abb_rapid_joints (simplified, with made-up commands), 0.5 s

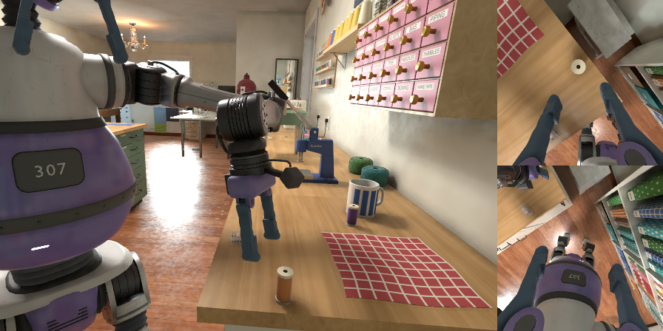R joints 125 8 -89 88 -55 97 -97, 376 27 1246, 0 0 -100, 0 -100 0, 100. L joints 74 45 -78 101 -112 89 -106, 531 245 954, 19 7 -98, 34 -94 0, 65. Torso joints 276. Camera 839 -62 1196, -73 64 -25, 66 75 3
T_ROB_R: MoveAbsJ [125.5,7.7,-88.6,87.6,-54.9,97.0,-97.5], v10, fine, tool0;
T_ROB_R: g_MoveTo 100.0;
T_ROB_L: MoveAbsJ [74.1,44.8,-78.3,100.5,-112.2,89.4,-105.7], v10, fine, tool0;
T_ROB_L: g_MoveTo 65.3;
Set_torso [275.6];

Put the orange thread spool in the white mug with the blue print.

T_ROB_L: MoveAbsJ [75.2,41.5,-78.1,91.1,-112.1,87.5,-111.6], v100, fine, tool0;
T_ROB_L: g_MoveTo 60.4;
